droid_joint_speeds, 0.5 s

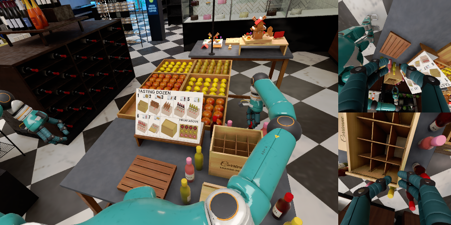R joints 86 76 -75 48 99 -100 0, 483 -558 265, -14 2 -99, 98 -16 -14, 13, tips 0 -15 146, 12 14 146, -12 15 147. L joints 114 91 -90 87 -42 89 23, 435 316 427, 1 -49 -87, 100 1 1, 26, tips 0 22 146, 12 -21 147, -12 -21 147. Torso joints 485. Base. Camera -132 -125 902, 79 -2 -61, -11 -99 -11

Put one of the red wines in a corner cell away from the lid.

[0.09, -0.30, -0.04, -0.45, -0.30, -0.03, -1.48, 0.90, 0.000, 0.000, 0.000, 0.000, 0.000, 0.000, 0.000, 0.000, 0.000, 0.00, 0.00, 0.00, 0.00, 0.00, 0.00, 0.00, 0.79, 0.000, 0.000, 0.000, 0.000, 0.000, 0.000, 0.000, 0.000, 0.000, 0.000, 0.000, 0.000, 0.000]
